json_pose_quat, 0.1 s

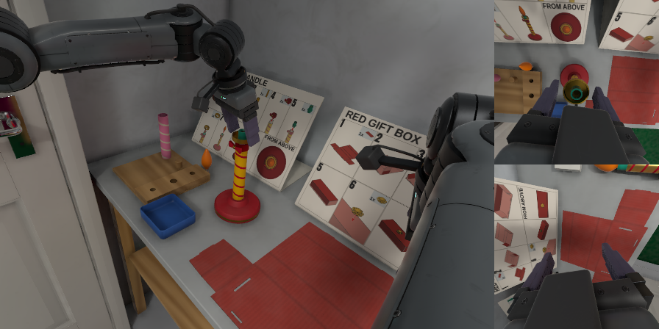R 426 -199 237, 33 4 -94, -89 -32 -33, 94. L 466 206 232, 32 -2 -95, -10 -100 -1, 67. Base. Camera 33 -230 540, 61 58 -54, 72 -69 7
{"right": {"position": [0.426, -0.199, 0.237], "rotation": [0.116, -0.802, 0.573, -0.124], "gripper": 0.094}, "left": {"position": [0.466, 0.206, 0.232], "rotation": [0.003, 0.986, -0.049, 0.161], "gripper": 0.067}, "base": [0.000, 0.000, 0.000]}

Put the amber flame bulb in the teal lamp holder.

{}
